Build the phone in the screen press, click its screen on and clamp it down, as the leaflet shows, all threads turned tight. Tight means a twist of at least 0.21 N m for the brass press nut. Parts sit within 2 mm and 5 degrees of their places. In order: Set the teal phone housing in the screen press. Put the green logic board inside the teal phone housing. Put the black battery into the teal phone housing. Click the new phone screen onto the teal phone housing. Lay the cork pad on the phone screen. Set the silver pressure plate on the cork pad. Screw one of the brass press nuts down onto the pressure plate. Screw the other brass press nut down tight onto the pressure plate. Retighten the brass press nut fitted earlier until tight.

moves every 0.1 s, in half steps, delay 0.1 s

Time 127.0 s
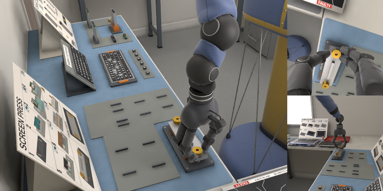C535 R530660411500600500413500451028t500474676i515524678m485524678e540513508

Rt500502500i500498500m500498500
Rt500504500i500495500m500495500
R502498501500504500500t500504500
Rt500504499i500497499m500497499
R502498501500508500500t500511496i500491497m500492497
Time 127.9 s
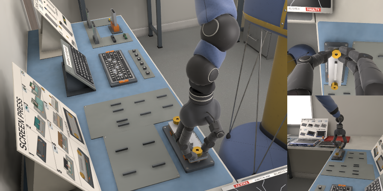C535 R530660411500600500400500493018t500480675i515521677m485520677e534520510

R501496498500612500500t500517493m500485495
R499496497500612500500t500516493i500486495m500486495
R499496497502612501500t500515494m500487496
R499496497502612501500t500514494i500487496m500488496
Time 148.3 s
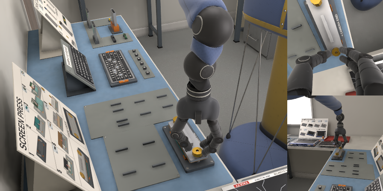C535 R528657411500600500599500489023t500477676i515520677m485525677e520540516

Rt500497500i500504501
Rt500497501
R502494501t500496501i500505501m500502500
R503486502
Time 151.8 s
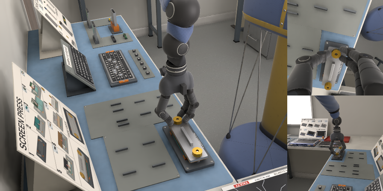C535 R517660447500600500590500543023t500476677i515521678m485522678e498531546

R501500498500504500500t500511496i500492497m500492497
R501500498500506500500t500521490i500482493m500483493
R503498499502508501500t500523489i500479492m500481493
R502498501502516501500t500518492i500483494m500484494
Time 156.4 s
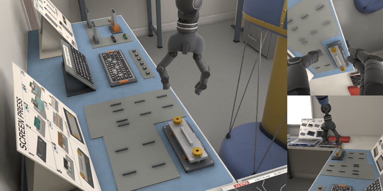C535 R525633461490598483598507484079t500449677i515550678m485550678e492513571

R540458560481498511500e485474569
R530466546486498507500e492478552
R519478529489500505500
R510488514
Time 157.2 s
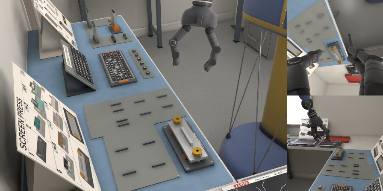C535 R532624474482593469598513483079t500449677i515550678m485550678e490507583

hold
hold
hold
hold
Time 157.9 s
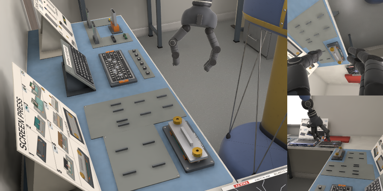C535 R532624474482593469598513483079t500449677i515550678m485550678e490507583

done
